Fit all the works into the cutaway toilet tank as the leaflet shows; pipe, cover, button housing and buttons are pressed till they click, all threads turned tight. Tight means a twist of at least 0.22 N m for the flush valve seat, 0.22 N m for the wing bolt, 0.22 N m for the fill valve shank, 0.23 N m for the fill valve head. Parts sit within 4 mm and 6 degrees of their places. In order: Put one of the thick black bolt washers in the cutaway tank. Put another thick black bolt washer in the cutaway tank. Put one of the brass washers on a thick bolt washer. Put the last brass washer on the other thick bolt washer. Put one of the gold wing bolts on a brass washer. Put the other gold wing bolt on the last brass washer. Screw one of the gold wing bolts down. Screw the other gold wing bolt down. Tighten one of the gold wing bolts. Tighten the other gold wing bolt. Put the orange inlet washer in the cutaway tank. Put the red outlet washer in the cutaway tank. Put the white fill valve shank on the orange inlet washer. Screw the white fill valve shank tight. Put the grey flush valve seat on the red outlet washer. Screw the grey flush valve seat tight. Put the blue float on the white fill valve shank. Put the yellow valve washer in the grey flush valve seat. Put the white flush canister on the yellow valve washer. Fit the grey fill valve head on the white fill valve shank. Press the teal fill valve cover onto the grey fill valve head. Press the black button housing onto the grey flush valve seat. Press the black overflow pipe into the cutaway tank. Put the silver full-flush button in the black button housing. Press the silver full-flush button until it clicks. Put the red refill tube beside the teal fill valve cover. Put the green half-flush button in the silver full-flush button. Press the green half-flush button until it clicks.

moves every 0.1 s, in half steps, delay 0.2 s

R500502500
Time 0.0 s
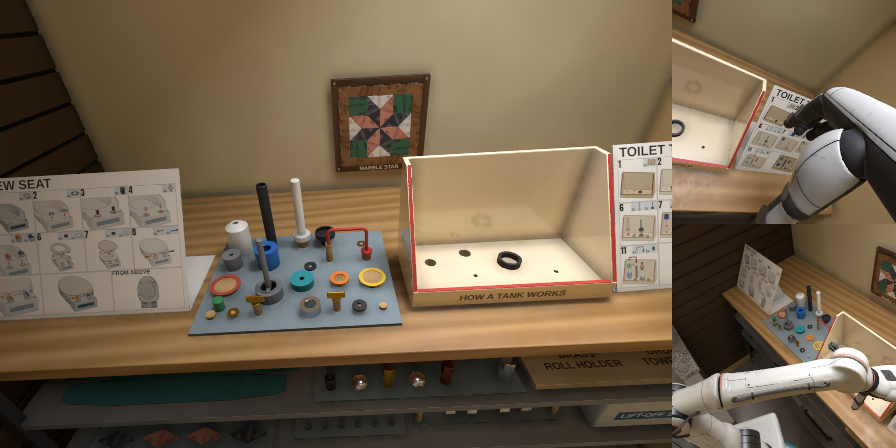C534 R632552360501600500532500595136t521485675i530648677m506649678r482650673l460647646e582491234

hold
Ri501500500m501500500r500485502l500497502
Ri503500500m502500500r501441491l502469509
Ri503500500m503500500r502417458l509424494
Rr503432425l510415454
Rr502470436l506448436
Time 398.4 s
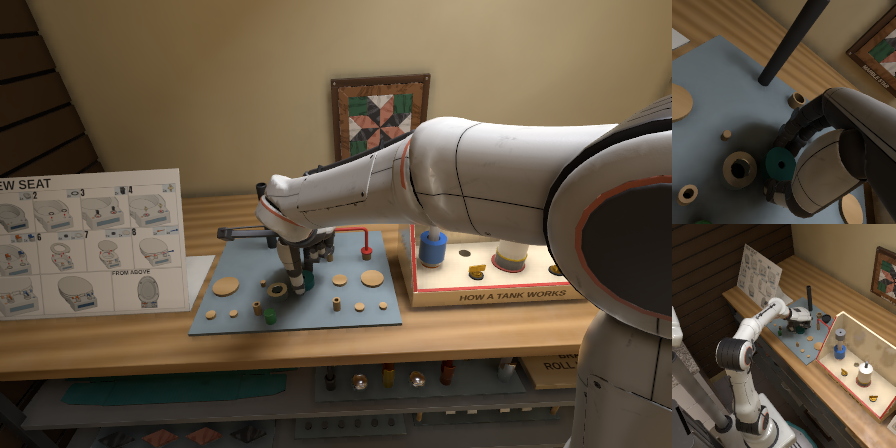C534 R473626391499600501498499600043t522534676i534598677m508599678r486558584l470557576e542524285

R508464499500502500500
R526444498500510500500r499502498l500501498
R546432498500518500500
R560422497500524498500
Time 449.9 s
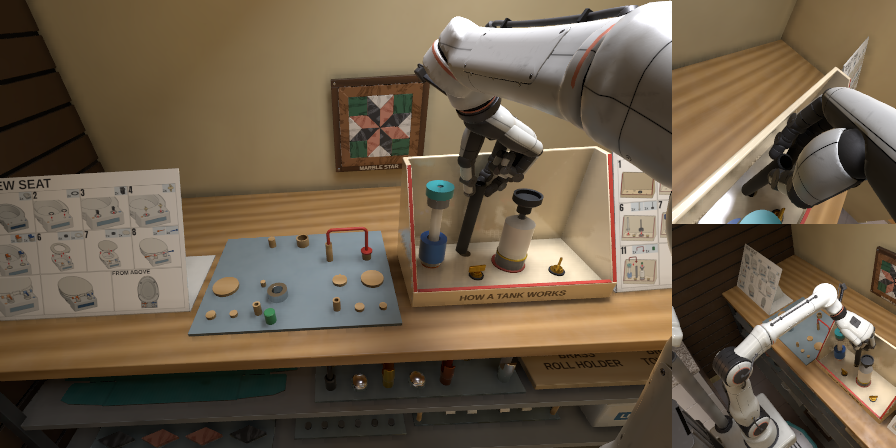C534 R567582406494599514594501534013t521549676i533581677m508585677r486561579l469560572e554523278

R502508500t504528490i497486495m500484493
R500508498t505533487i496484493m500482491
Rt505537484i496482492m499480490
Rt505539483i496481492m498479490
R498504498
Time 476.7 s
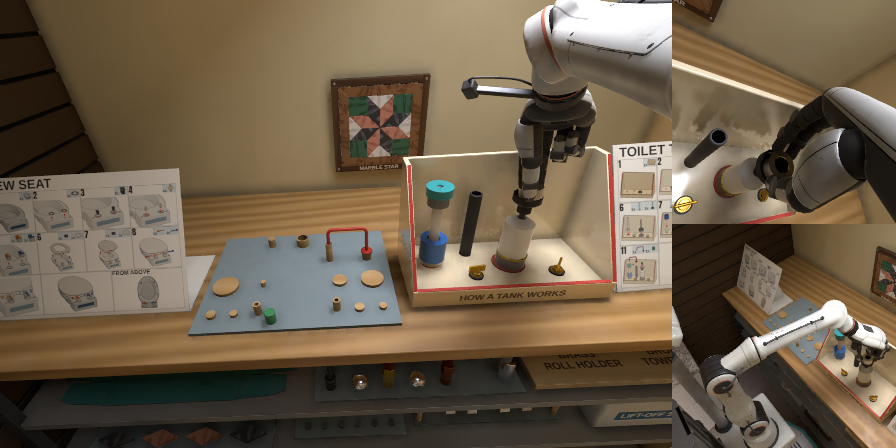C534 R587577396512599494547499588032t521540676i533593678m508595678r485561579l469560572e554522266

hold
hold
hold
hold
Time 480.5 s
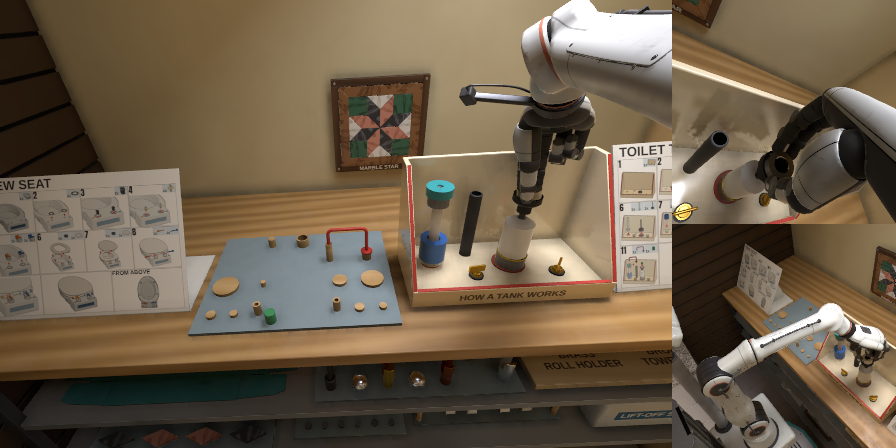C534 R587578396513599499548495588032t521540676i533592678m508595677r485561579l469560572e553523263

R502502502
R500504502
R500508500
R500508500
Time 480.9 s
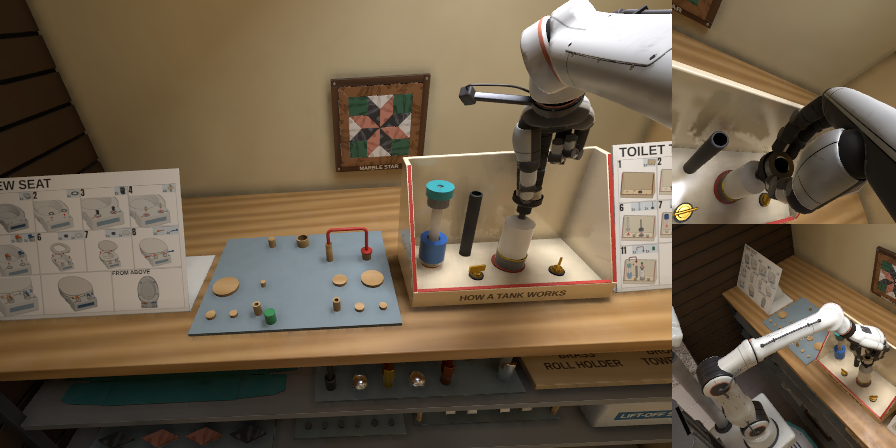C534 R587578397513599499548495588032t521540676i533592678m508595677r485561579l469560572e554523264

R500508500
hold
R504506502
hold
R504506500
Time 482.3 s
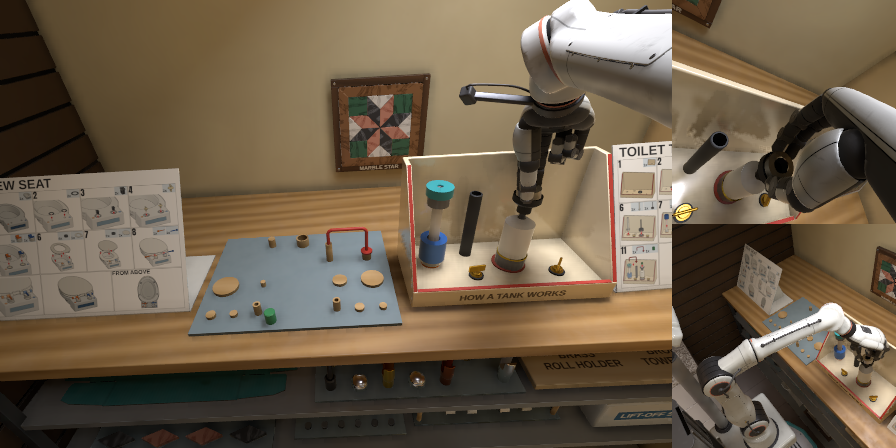C534 R587578396512599499548495588032t521540677i533592678m509595677r485561579l469560572e553523264

R504506496
R502504496
R500504496
R500502498
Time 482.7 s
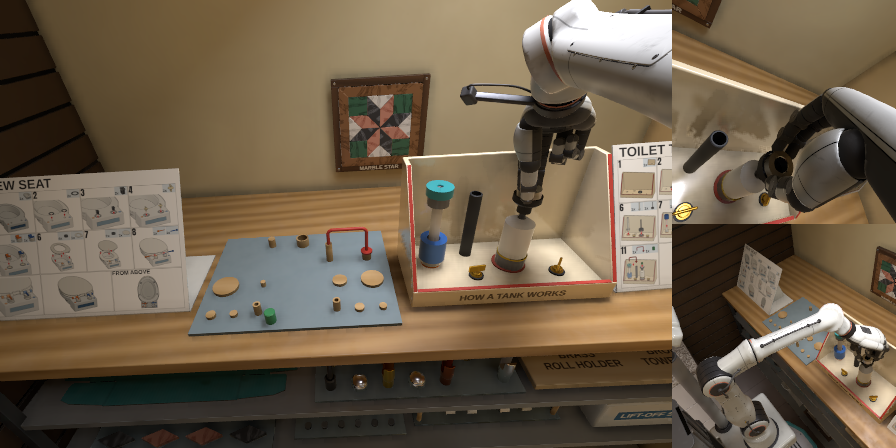C534 R587578396512599499548495588032t521540677i533593678m509595678r485561579l469560572e553523263

R498502500
R498504500
R500506498
R500508498
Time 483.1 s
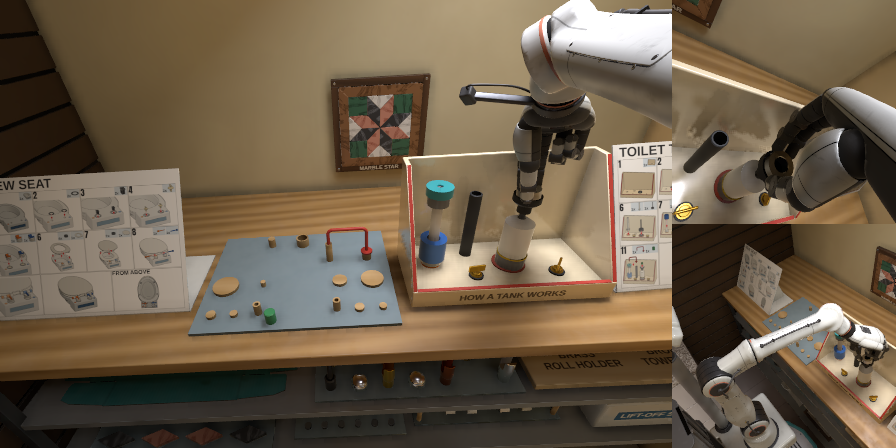C534 R586578396513599499548495588032t521540677i533593678m509596678r485561579l469560572e553523263

Rt501511497m499493498
R500510500
hold
R498506500
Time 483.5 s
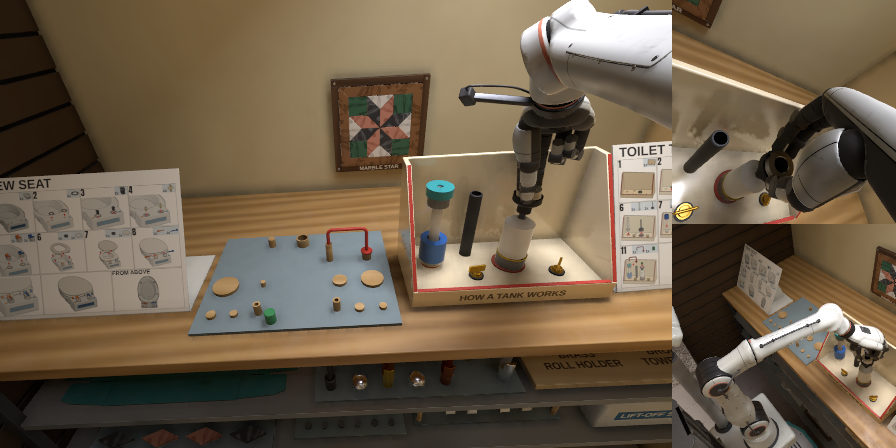C534 R586578396513599500548494588032t521540677i533593678m509595678r485561579l469560572e553523263

R496506502
R498506502
R500502504
R498504504
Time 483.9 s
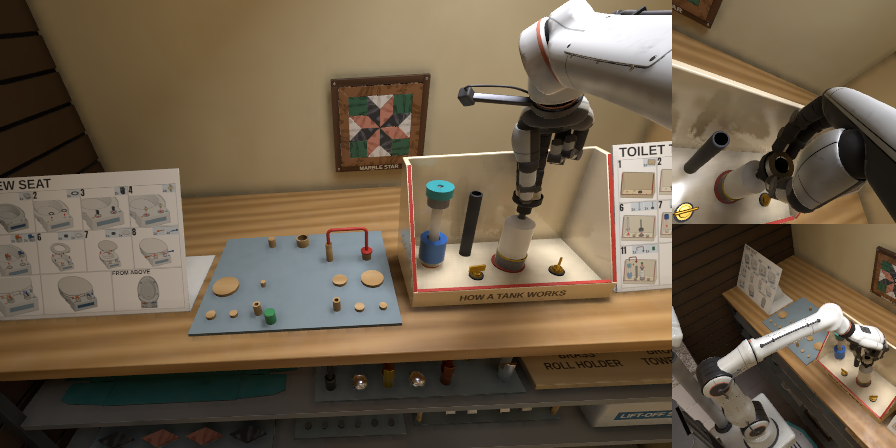C534 R586578396513599499548494588032t520540677i533592678m508595678r485561579l469560572e553523263

R498504502
R502502502
R502504504t503513497
R500506502
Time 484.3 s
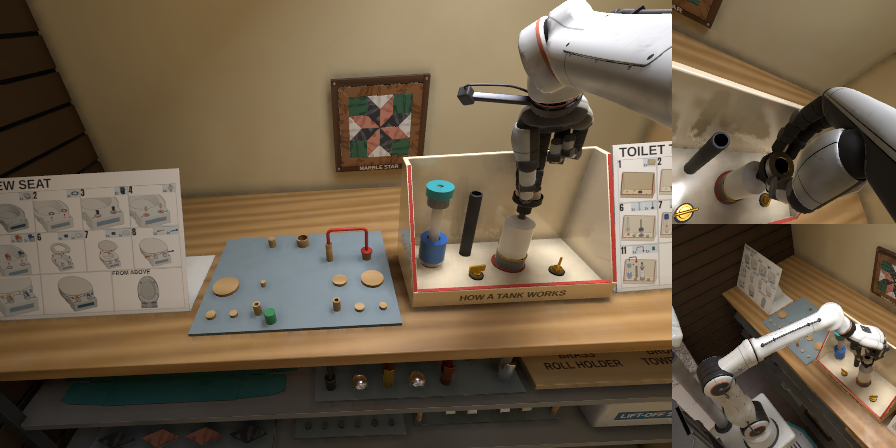C534 R586578397513599499548495588032t520539677i533592678m508595678r485561579l469560572e554523264

hold
R500508502
R500510500
hold
R500510500
hold
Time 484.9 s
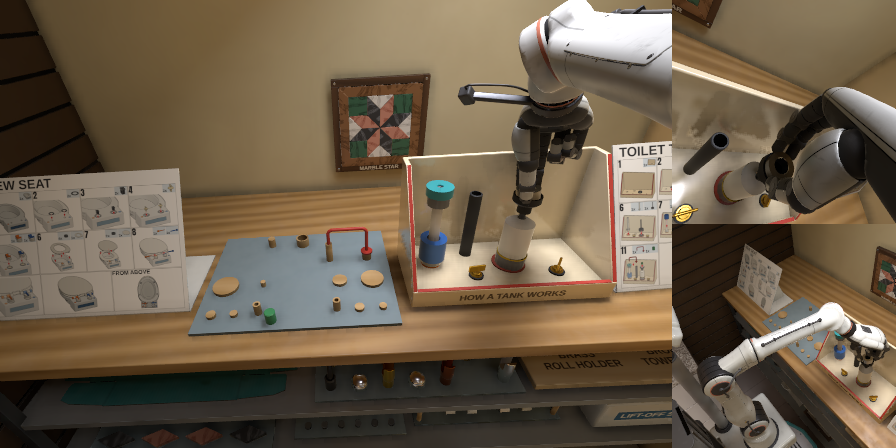C534 R586578397513599499548495588032t520539677i533592678m508594677r485561579l469560572e554523264

hold
R504506502
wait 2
R504504500
hold
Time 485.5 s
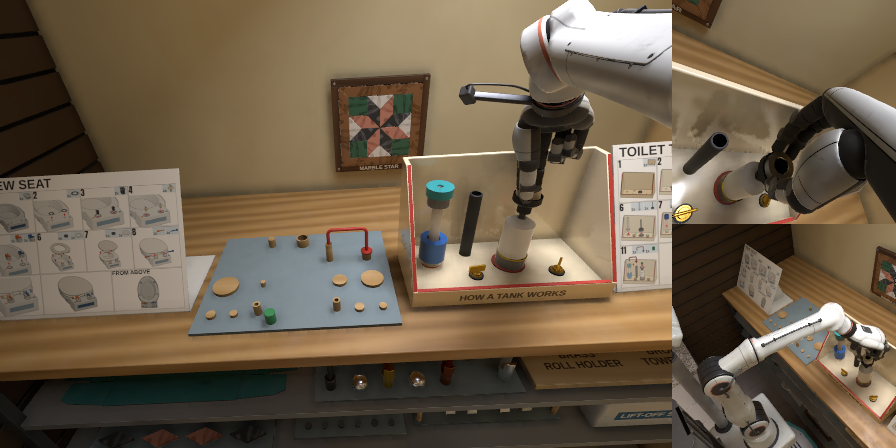C534 R587578397512599499548495588032t521539677i533591678m508594677r485561579l469560572e554523264

R502506498
R502508498
R502508500
hold
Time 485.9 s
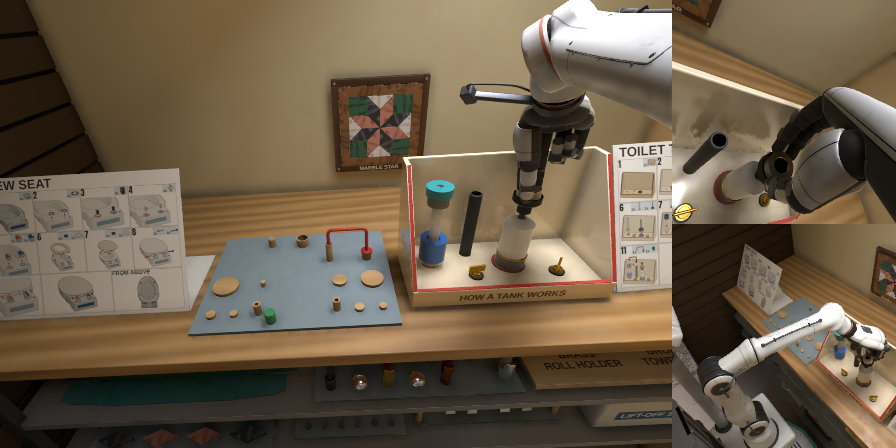C534 R587578397512599499548495588032t521539677i533592678m508594677r485561579l469560572e553523264

R504506500
R506506498
R506506500
R506504498
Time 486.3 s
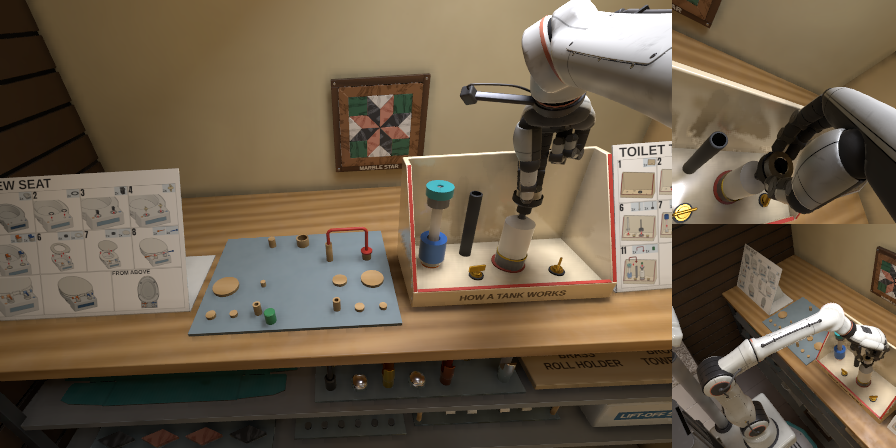C534 R587578397512599499548495588032t522539677i533592678m509594677r485561579l469560572e553523264

R504504498
R502506498
hold
R502508500
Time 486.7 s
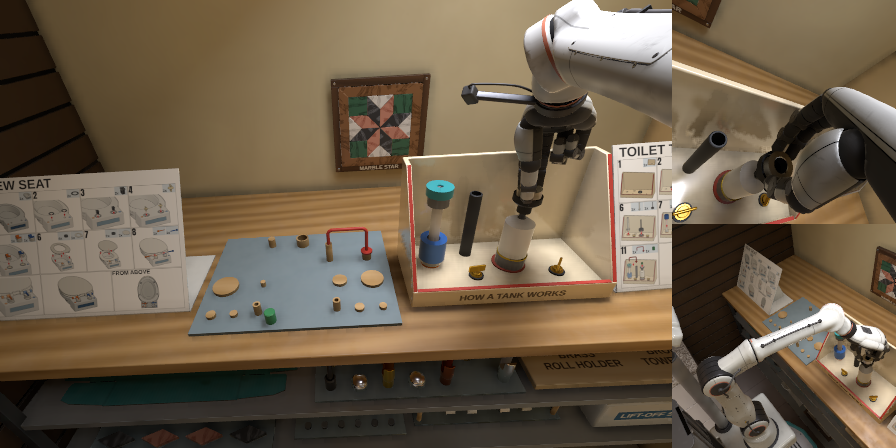C534 R587578396512599499548495588032t522539677i533592678m509594678r485561579l469560572e553523263

hold
R502508498
R504506496
R503506494t499513497
R504504496
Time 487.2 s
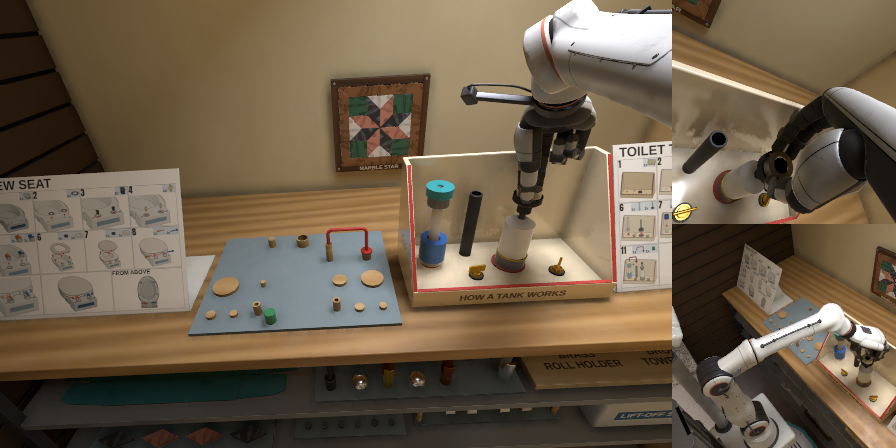C534 R587578396512599499548495588032t522539677i533592678m509594678r485561579l469560572e553523263

R502502496
R500504498
R500508498
hold
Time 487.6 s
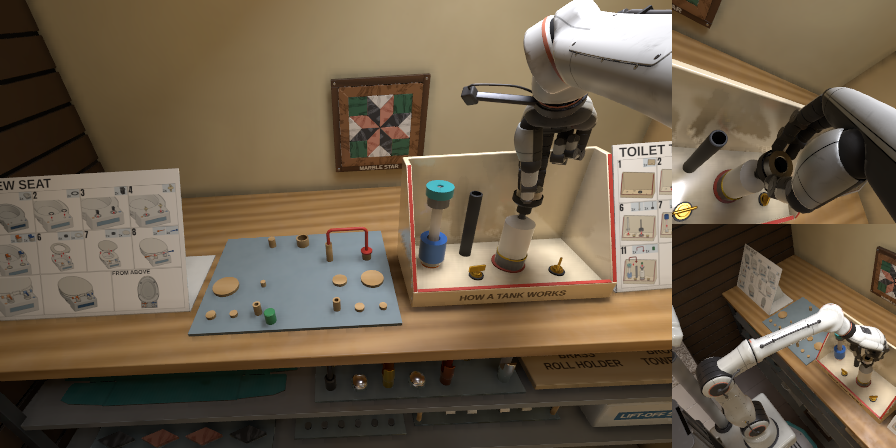C534 R587578396512599499548495588032t522540676i533593678m509595678r485561579l469560572e553523263

R502510500
hold
R500508496
R498506494
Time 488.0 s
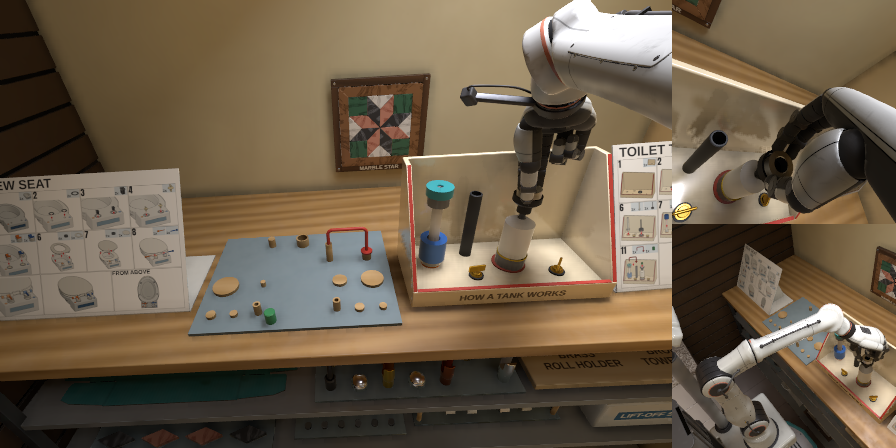C534 R587578396513599500548494588032t522540676i533593678m508595678r485561579l469560572e553523263

R500506496
R498504498
Rt499511497m500492497
R500506498
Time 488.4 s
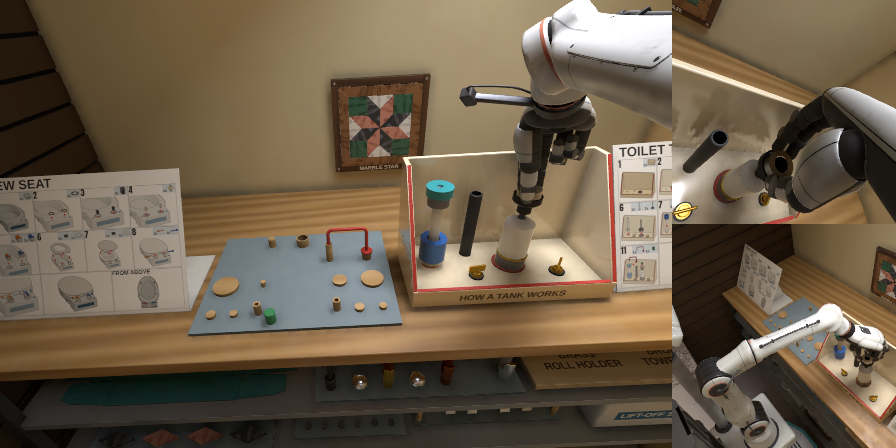C534 R587578396513599500548494588032t521541676i533593678m509596678r485561579l469560572e553523262

R500508498
R500508498
R500510500
R500510498
R496506498
